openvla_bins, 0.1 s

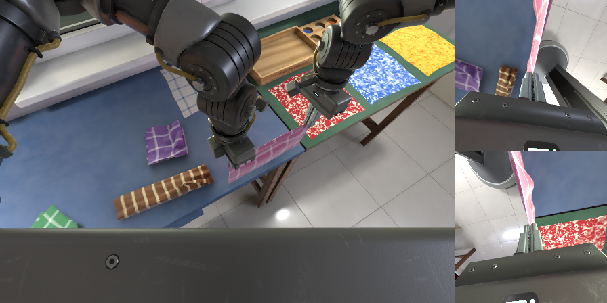R 215 -80 586, 1 54 84, -49 -73 47, 2. L 14 23 531, 7 50 86, 49 73 -47, 2. Base. Head 0 62. Camera 1413, 0 -47 -88

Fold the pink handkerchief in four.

127 128 129 128 129 128 9 128 128 130 125 129 128 9 128 128 128 128 128
